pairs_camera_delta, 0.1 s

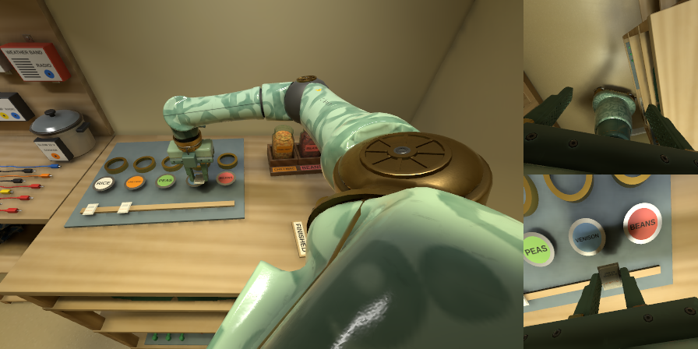R -186 6 684, 1 71 71, 100 -5 4, 30. L -527 240 318, 3 72 69, 51 -60 61, 110. Base. Head -59 45. Camera 580, 0 -71 -70

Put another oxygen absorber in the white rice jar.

R: position x=+51 y=-28 z=+3 rotation rx=-0.2 ry=+0.2 rz=-0.2 grip=-2 | L: position x=+0 y=+0 z=+0 rotation rx=+0.0 ry=+0.0 rz=+0.0 | base forward=+0 left=+0 turn_left=+0.0
